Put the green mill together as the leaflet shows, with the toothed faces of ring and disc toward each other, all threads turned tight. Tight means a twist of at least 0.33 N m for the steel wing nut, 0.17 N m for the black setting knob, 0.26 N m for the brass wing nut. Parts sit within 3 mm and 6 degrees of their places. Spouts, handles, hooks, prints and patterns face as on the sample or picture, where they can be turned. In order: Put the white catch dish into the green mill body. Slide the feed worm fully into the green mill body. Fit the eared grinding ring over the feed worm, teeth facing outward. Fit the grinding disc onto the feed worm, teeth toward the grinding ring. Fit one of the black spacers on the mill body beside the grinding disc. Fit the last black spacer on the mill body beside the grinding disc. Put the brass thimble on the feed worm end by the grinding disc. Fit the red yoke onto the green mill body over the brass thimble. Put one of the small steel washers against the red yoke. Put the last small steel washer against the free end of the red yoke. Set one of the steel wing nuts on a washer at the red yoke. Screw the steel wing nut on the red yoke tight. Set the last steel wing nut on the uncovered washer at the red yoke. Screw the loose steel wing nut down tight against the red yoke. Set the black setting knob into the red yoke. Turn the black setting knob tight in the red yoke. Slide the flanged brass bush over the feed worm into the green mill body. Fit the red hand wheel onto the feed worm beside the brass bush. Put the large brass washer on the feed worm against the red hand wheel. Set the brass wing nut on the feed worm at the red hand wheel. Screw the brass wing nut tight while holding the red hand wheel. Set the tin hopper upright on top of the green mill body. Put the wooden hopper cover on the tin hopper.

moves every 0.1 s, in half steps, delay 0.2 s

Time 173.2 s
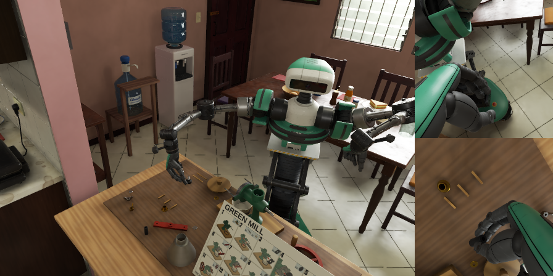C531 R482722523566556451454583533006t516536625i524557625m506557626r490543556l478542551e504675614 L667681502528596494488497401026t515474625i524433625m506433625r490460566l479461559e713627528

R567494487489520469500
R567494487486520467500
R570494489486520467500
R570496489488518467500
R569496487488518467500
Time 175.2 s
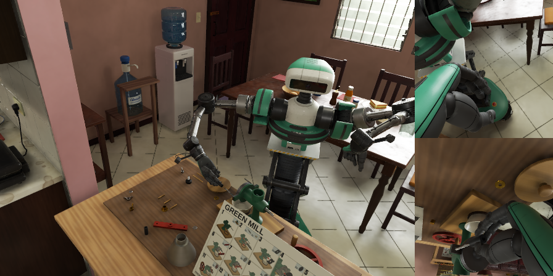C531 R520718513561503421518597518006t515536624i524557625m506558626r490543556l478542551e505673628 L667681502528596494488497401026t515474625i524433625m506433625r490460566l479461559e713627528

hold
hold
Rt501511497
R500500500
R504500496500498498500
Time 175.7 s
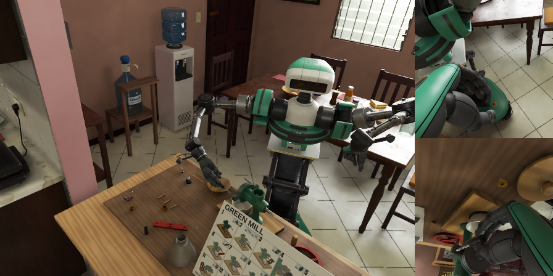C531 R521718512560504420518597518006t515536624i524557625m506558626r490543556l478542551e505673628 L667681502528596494488497401026t515474625i524433625m506433625r490460566l479461559e713627528

R510502492498496498500
R510502490
R508502492
R504498494
R502498498
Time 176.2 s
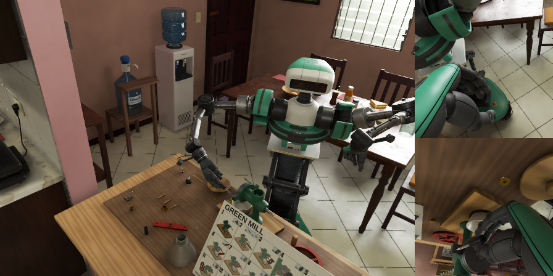C531 R522719510562503421518597517006t515536625i524557625m506558626r490543556l478542551e505675626 L667681502528596494488497401026t515474625i524433625m506433625r490460566l479461559e713627528

hold
hold
hold
R508500490
R515500479
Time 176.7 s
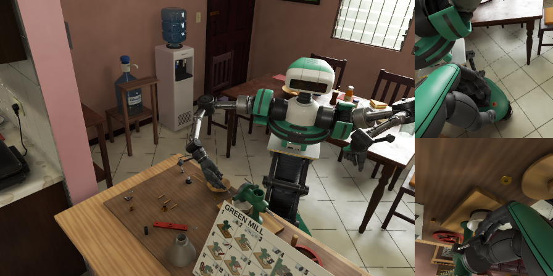C531 R522719510562503421518597518006t515536625i524557625m506558626r490543556l478542551e505675626 L667681502528596494488497401026t515474625i524433625m506433625r490460566l479461559e713627528

R521500473
R521500471
R521498471
R521498471
R521500471
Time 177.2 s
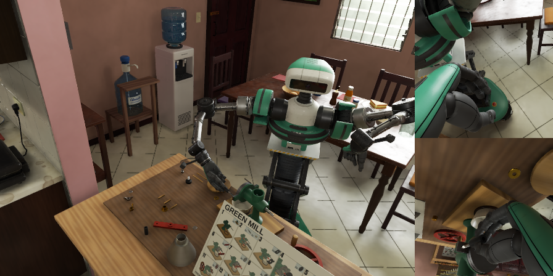C531 R527719504562502421518597518007t515536625i524557625m506558626r490543556l478542551e505678621 L667681502528596494488497401026t515474625i524433625m506433625r490460566l479461559e713627528

R519500473
R517500479
R513500483e499496484
Re500496490
Rt502512497
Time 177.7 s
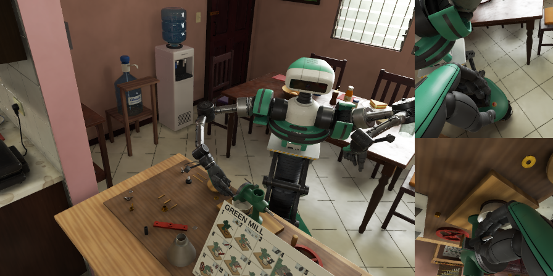C531 R532719497562502421518597517007t515536625i524557625m506558626r490543556l478542551e505680615 L667681502528596494488497401026t515474625i524433625m506433625r490460566l479461559e713627528

hold
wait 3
R500502498
hold
Rt501513496i498495499
Rt501514494i498494498m499493497
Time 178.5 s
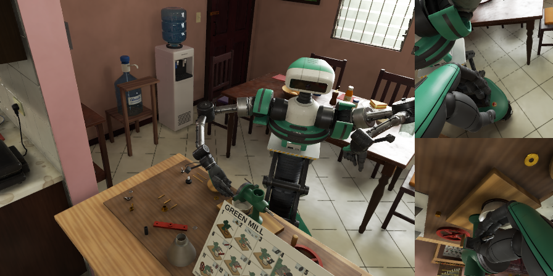C531 R532719497562502421518597517007t516536625i524557625m506557626r490543556l478542551e505680615 L668681502528596494488497401026t515474625i524433625m506433625r490460566l479461559e713627528

Rt501516494i498493498
Rt501512496i499495498m500494498
Rt501504499i500498499m501498499
Rt500499500i500501500m501501500
Rt500499500i500502500m500502500
Rt500499500i500503500m500503500
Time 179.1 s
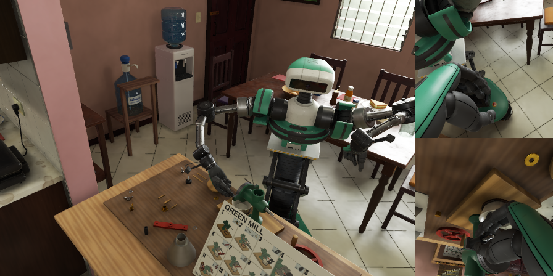C531 R532719497562502421518597517008t515535625i524557625m507557626r490543556l478542551e505680615 L668681502528596494488497401026t515474625i524433625m506433625r490460566l479461559e713627528

Rt500498500i500503500m500503500
Rt500494500i500506500m500506500r500499501l500499501
Rt500491499i500509500m500509499r500497503
Rt500494499i500506500m500506499r500498506l501498505
Rm500503500r500500505l501499504
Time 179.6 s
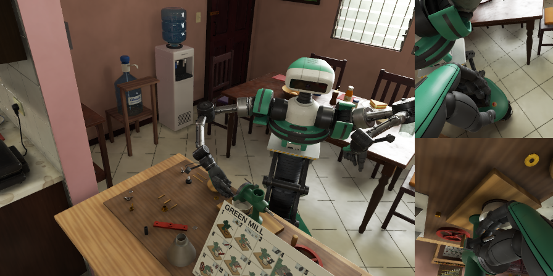C531 R532719497562502421518597517018t515530625i524563625m507563626r490542557l478541551e505680615 L667681502528596494488497401026t515474625i524433625m506433625r490460566l479461559e713627528

Rr500500504l501499506
hold
Rr500500502l501499503
Rr500500502l500500502
Rr500500502l500500501
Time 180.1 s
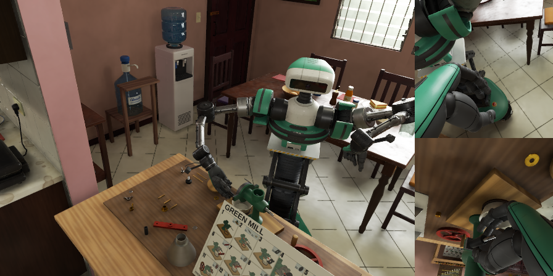C531 R532719497562502421518597517027t515525624i524568625m507568625r490540564l479539559e505680615 L667681502528596494488497401026t515474625i524433625m506433625r490460566l479461559e713627528

R498498504r500500502
R489498517
R477500531
R466500546
R460498552500498502500t500498500i500503500m500502500
R452498548502494508500
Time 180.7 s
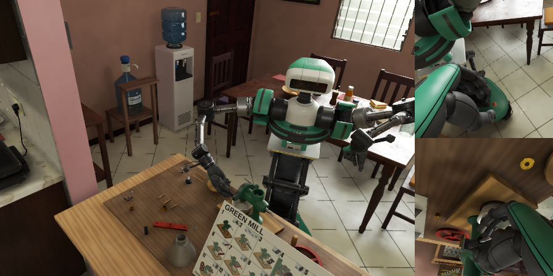C531 R528719502562502421518597517027t515525624i524568625m507568625r490540566l479539559e504678620 L667681502528596494488497401026t515474625i524433625m506433625r490460566l479461559e713627528

R446496539503488514500i500502500
R437496529503484522500
R433494523503480526500
R433494521503478530500
R433494521503478530500
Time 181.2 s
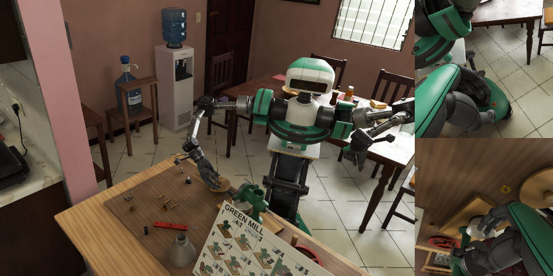C531 R513719512569514428502598521032t515524624i524570625m507570625r490540566l479539559e504675623 L667681502528596494488497401026t515474625i524433625m506433625r490460566l479461559e713627528

R433494519503478530500
R431494519503478530500
R433494519503476532500
R433494519503478532500
R433494521503478530500
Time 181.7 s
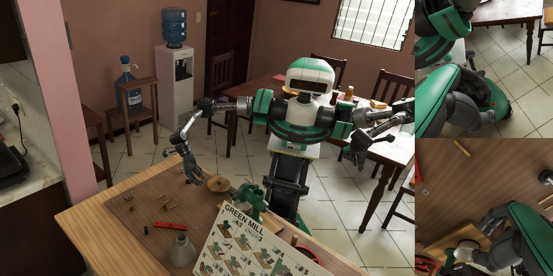C531 R497718518575533442475594521032t515524624i524570625m507570625r490540566l479539559e504675618 L667681502528596494488497401026t515474625i524433625m506433625r490460566l479461559e713627528

R435494521503478530500
R435494519503478532500
R435494519503478532500e499488480
R435494519503478530500
R435494519503478530500
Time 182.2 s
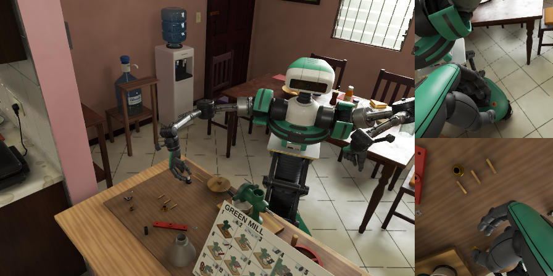C531 R478718524572557460443581515032t515524624i524570625m507570625r490540566l479539559e504674613 L667681502528596494488497401026t515474625i524433625m506433625r490460566l479461559e713627528

R435496521503478532500
R435494521503478532500
R437496521503478532500
R437496519503478532500
R437496519503478530500
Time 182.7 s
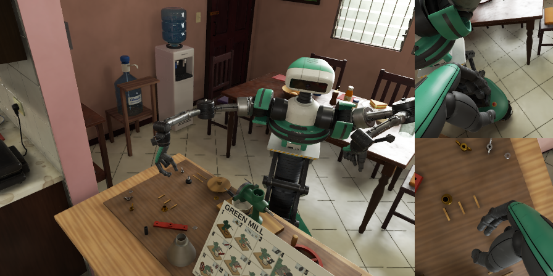C531 R461717530560577476422562504032t515524624i524570625m507570625r490540566l479539559e504673609 L667681502528596494488497401026t515474625i524433625m506433625r490460566l479461559e713627528

R437496521503478530500
R437496521503478532500
R437496521503478532500
R437496521503478530500
R437498523503478530500
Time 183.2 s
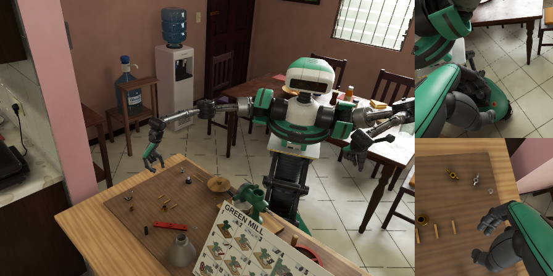C531 R443717536540591489409539488032t515524624i524570625m507570625r490540566l479539559e504672607 L667681502528596494488497401026t515474625i524433625m506433625r490460566l479461559e713627528

R437498521503478532500
R437498523503478532500
R439498523501478530500
R441498523501478530500
R447498519503482526500
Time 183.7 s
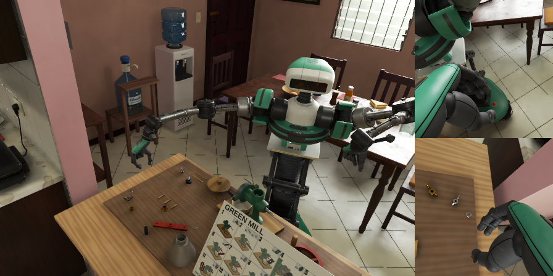C531 R426716542515599498406514470032t515524624i524570625m507570625r490540566l479539559e504672608 L667681502528596494488497401026t515474625i524433625m506433625r490460566l479461559e713627528

R457496516503486522500
R476498507501492512500
hold
hold
hold
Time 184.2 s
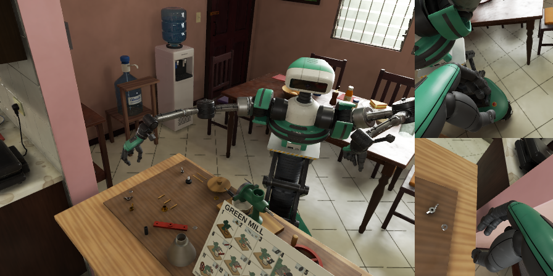C531 R416716545501600500408501460032t515524624i524570625m507570625r490540566l479539559e504672609 L667681502528596494488497401026t515474625i524433625m506433625r490460566l479461559e713627528

B500500501
B501499509
B504497525
B507496543
B509495557
B511494565
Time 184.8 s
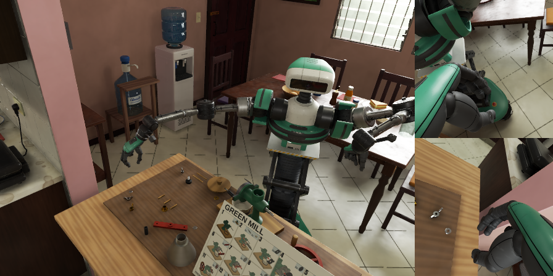C531 R419716535500600500410500456032t515524624i524570625m507570625r490540566l479539559e503672600 L671681504528596495492497400026t515474625i524433625m506433625r490460566l479461559e717627532

B511493568
R500498502 B510494565
B509495557
B507496544
B504497527
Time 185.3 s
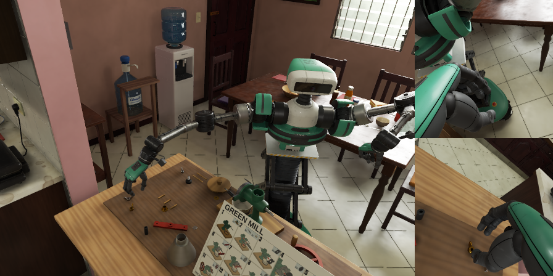C531 R436716483501600500422501437032t515524624i524570625m507570625r490540566l479539559e504672566 L690681510529596502515497401026t515474625i524433625m506433625r490460566l479461559e728627549

hold
hold
hold
hold
hold
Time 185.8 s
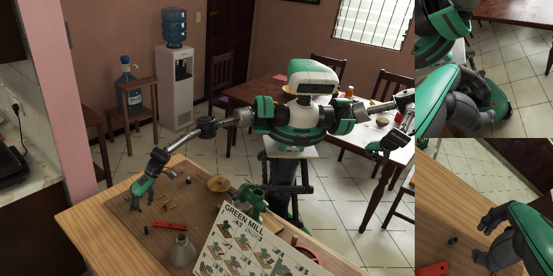C531 R444716470500600500427500432032t515524624i524570625m507570625r490540566l479539559e505672559 L695681513529596504521497402026t515474625i524433625m506433625r490460566l479461559e729627553

R502512498
R502526498
R504542498
R504548496
R504546496500498502500
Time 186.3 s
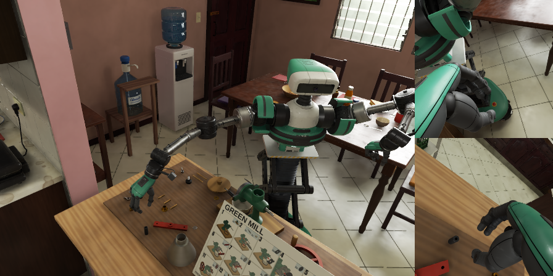C531 R444720470500600500427500432032t515524624i524570625m507570625r490540566l479539559e505674559 L695681513529596504521497402026t515474625i524433625m506433625r490460566l479461559e729627552

R504534498
R504518498
hold
R500500500
hold
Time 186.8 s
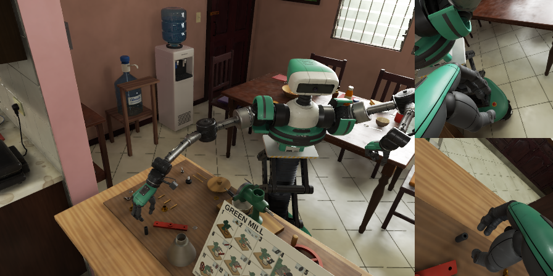C531 R445729469500600500427500431032t515524624i524570625m507570625r490540566l479539559e506676559 L695681513529596504521497402026t515474625i524433625m506433625r490460566l479461559e729627552

R500502500
R500512492
R501528484498502498500
R501546480
R501558480
R501552486
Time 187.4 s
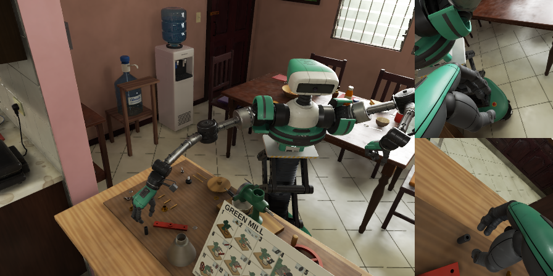C531 R445734466501600499427500432032t515524624i524570625m507570625r490540566l479539559e508679554 L695681513529596504521497402026t515474625i524433625m506433625r490460566l479461559e729627552

R500538494
R498520500
hold
hold
hold
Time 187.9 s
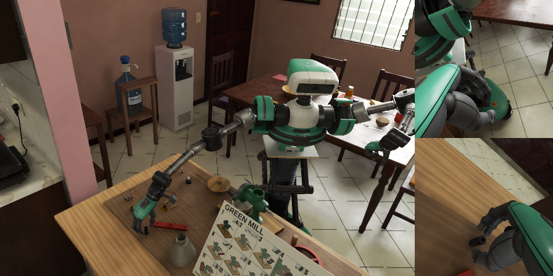C531 R445743464500600500427500432032t515524624i524570625m507570625r490540566l479539559e513682549 L695681513529596504521497402026t515474625i524433625m506433625r490460566l479461559e729627552

hold
hold
R500498500
hold
R500498500
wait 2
Rt500504500i500496500m500495500
hold
Rt500504500i500496500m500495500
Rt500503500i500496500m500495500
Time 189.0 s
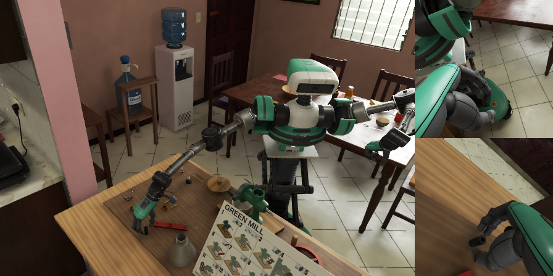C531 R445743464500600500427500432024t515527624i524567625m507565625r490540566l479539559e513682548 L695681513529596504521497402026t515474625i524433625m506433625r490460566l479461559e729627552

Rt500503500i500496500m500495500
Rt500503500i500496500m500495500
Rt500503500i500496500m500494500
Rt500503500i500496500m500494500
Rt500504500i500496500m500494499
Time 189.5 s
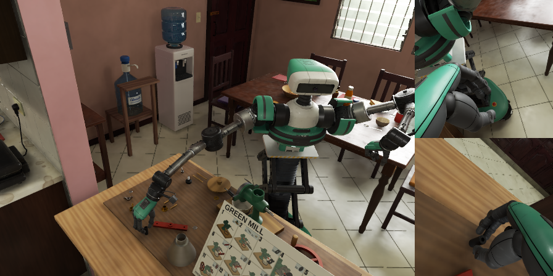C531 R445743464500600500427500432013t515531624i524561625m507558626r490540566l479539559e513682548 L695681513529596504521497402026t515474625i524433625m506433625r490460566l479461559e729627552

Rt500504500i500495500
Rt500499500i500495500m500500499
Ri500495500
Rt500505499i500499499m499497499
Rt501512497i499498498m499495498r500500498l500500498
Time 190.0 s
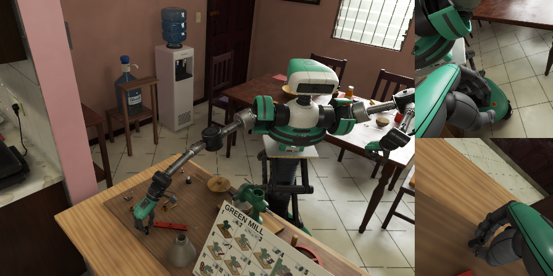C531 R445742464500600499427500432010t515530625i524555626m507555625r490540566l479539559e513682548 L695681513529596504521497402026t515474625i524433625m506433625r490460566l479461559e729627552

Ri499499499r500500497l501500497
Rt500511497i499497499m500495498
Ri499495498r500500497l501501497
Rr500500497
Rm500494497l500500498
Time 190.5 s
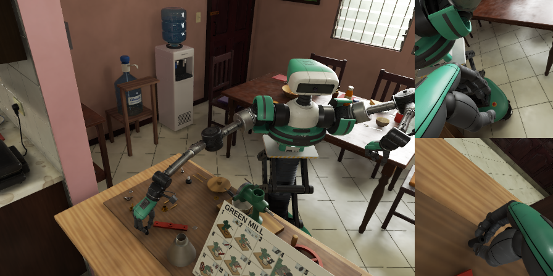C531 R445743464500600500427500432007t516534624i524557625m506555625r490540563l479540556e513682548 L695681513529596504521497402026t515474625i524433625m506433625r490460566l479461559e729627552

Rr500500497l500500498
hold
R500494500i499496499r500501497l500501498
R500486500
R500480502t500511497i499495499r500501498l500501498
R500478502m499494497r500501498
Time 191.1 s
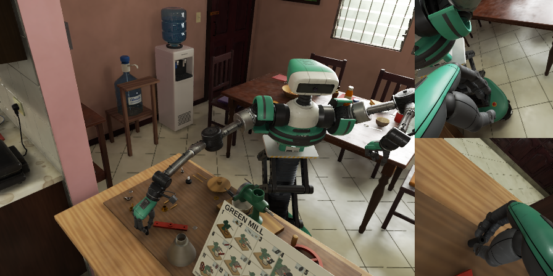C531 R445741464500600500427500432007t516534624i524557625m507554625r490541558l478541552e512681549 L695681513529596504521497402026t515474625i524433625m506433625r490460566l479461559e729627552

R500474502i499495498l500501499
R502468498m499493497r500501499
R500462500t500512496r499502499
R500460500
R500466502
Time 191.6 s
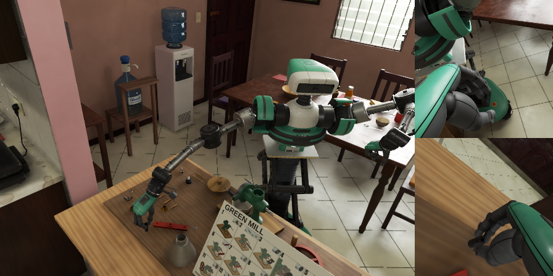C531 R445735464500600499427500432007t516534624i524556625m506554625r490542556l478542551e510679551 L695681513529596504521497402026t515474625i524433625m506433625r490460566l479461559e729627552

hold
hold
R500500500
hold
R512496499498498500500
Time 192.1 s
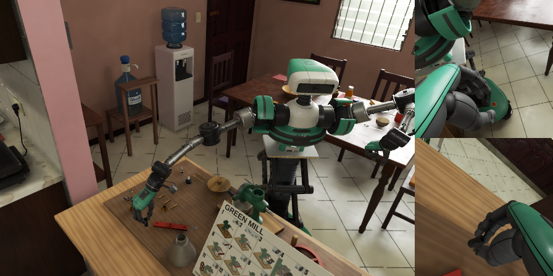C531 R445730464500600499427500432006t516534624i524556625m506554625r490543556l478542551e509677552 L695681513529596504521497402026t515474625i524433625m506433625r490460566l479461559e729627552

R534490500496492498500
R560482501494486496500
R582476500490480496500
R596472502488478495500t499513496i498494498m499492496
R602472501488476495500
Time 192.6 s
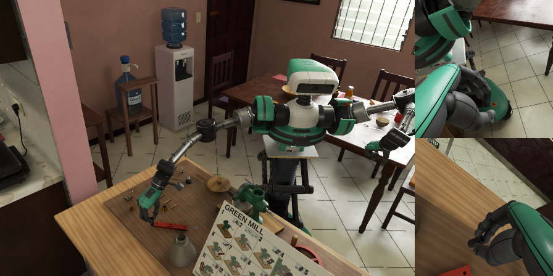C531 R458726464502600494435497424006t516534624i524556625m506554625r489543556l478542551e504676564 L695681513529596504521497402026t515474625i524433625m506433625r490460566l479461559e729627552

R604470499488476493500
R604472497488474493500t500513496
R604470497486474493500
R604472499488476493500
R604472499488476493500
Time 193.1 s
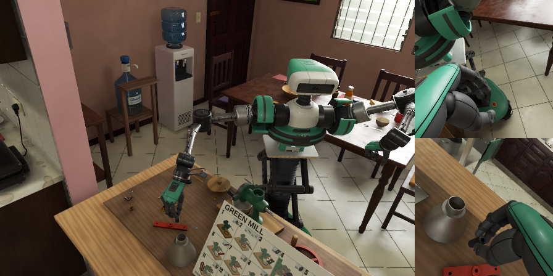C531 R483720464508598485450491414006t515534624i523556625m505554625r489543556l478542551e499671577 L695681513529596504521497402026t515474625i524433625m506433625r490460566l479461559e729627552

R602472499488474495500
R602472499486474495500
R602472499486476493500
R602472497488476493500
R602472497488476495500
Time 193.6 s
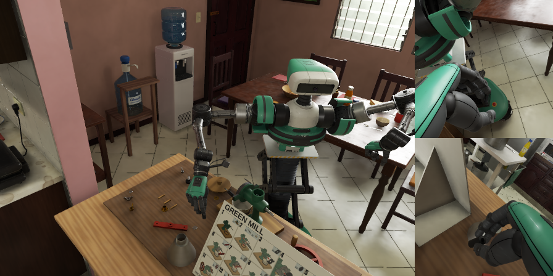C531 R510712463517595476469482407006t515534624i523556625m505554625r489543556l478542551e499668583 L695681513529596504521497402026t515474625i524433625m506433625r490460566l479461559e729627552

R602472497488474495500
R602472499488474495500
R600472497488476493500
R598474497488476493500
R590476498488478495500t499513496
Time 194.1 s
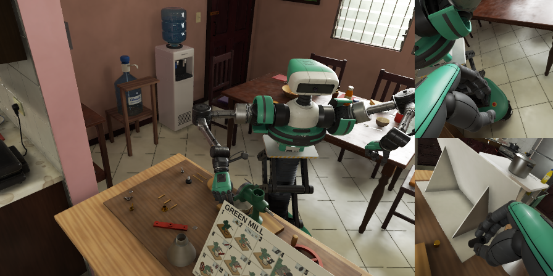C531 R536705463528592471489473404006t515534624i523556625m505554625r489543556l478542551e499668582 L695681513529596504521497402026t515474625i524433625m506433625r490460566l479461559e729627552

R574480499490482496500
R548486500494488496500
R522494499
hold
hold
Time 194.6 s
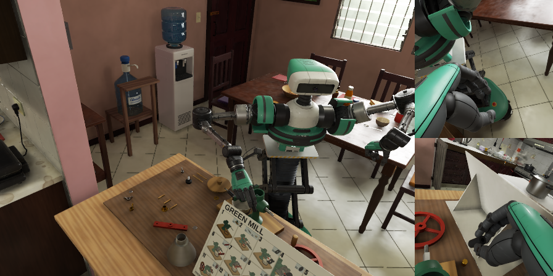C531 R553701462535588468501466406006t515534624i523556625m505554625r489543556l478542551e499671578 L695681513529596504521497402026t515474625i524433625m506433625r490460566l479461559e729627552

hold
B500500498
B499500493
B499500484
B499500475
R498498502 B499500467
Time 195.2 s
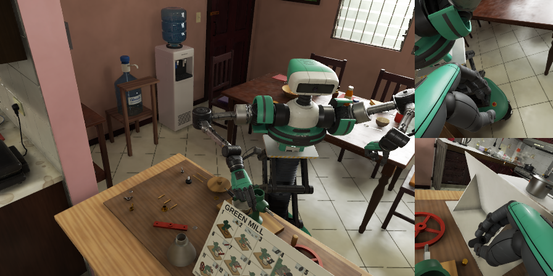C531 R549701465534588467498466406006t515534624i523556625m505554625r489543556l478542551e499671581 L692681511529596503518497402026t515474625i524433625m506433625r490460566l479461559e728627551

B498501459
B497501451
B497501444
B496500437
B496501431
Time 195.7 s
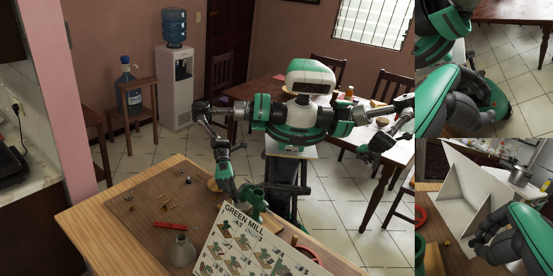C531 R530701479529588463484466407006t515534624i523556625m505554625r489543556l478542551e498671602 L679681504529596499504497400026t515474625i524433625m506433625r490460566l479461559e719627537

B496501426
B496501423
Rt498512496m500491495 B496501419
B496501416
B496501414
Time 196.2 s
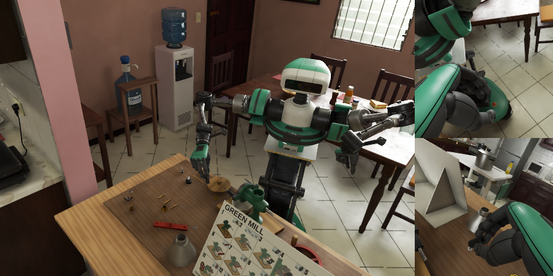C531 R499701515516588456458466416006t515534624i523556625m506554625r489543556l478542551e503671639 L648681495527596490474497403026t515474625i524433625m506433625r490460566l479461559e699627516

B495501413
B495501413
B495501414
B496501416
B496501418
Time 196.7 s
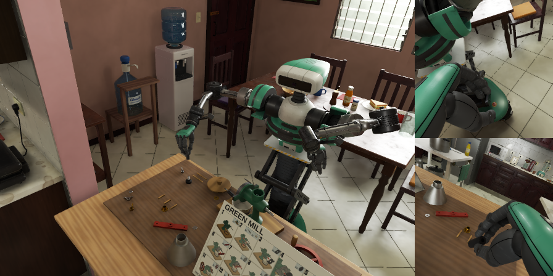C531 R480701557504588453436466431006t514534624i523556625m506554625r489543556l478542551e521671677 L618681496523596483448497414026t515474625i524433625m506433625r490460566l479461559e670627501

B496501422
B496501426
B496501432
B497501437
B497501444
